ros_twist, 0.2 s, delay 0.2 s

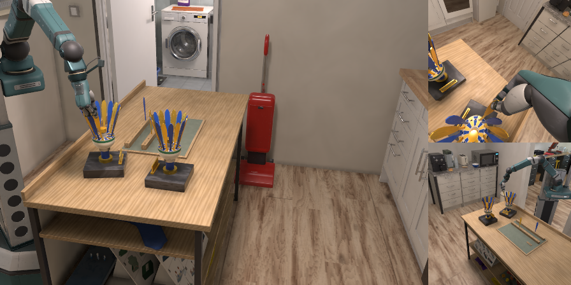R 145 -629 287, 44 20 -88, -55 -71 -43, 0, tips 15 39 125, 17 51 126, 7 45 63. Base. Camera -400 -1989 882, 57 69 -45, 78 -62 3

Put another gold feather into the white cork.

twist: {linear: {x: 0.015, y: -0.004, z: -0.026}, angular: {x: 0.00, y: 0.00, z: 0.00}}
gripper: {position: 0.000}
thumb: {thumb_x: 0.000, thumb_y: 0.000, thumb_z: 0.000}
index: {index_x: 0.000, index_y: 0.000, index_z: 0.000}
middle: {middle_x: 0.000, middle_y: 0.000, middle_z: 0.000}
cmd_vel: {linear: {x: 0.000, y: 0.000}, angular: {z: 0.00}}
